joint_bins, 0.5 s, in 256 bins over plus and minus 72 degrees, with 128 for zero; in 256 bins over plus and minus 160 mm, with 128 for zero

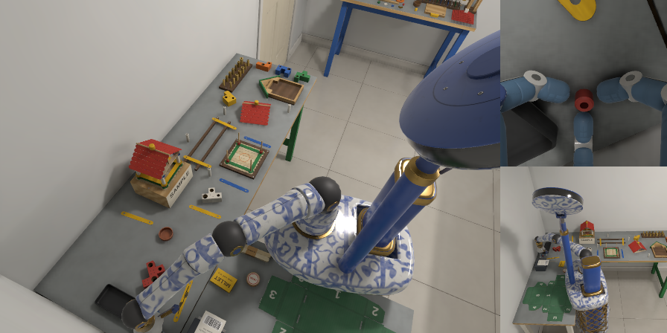R joints -40 78 7 41 -7 61 -55, 525 437 1, -1 1 -100, -19 98 1, 27, tips 0 -22 132, 19 11 133, -19 11 132. Torso joints 583. Base. Camera 212 563 1183, 9 -59 -80, -98 -19 3

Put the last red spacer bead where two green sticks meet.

128 128 128 128 128 128 128 17 128 133 128 122 124 128 133 126 128 128 128 128 128
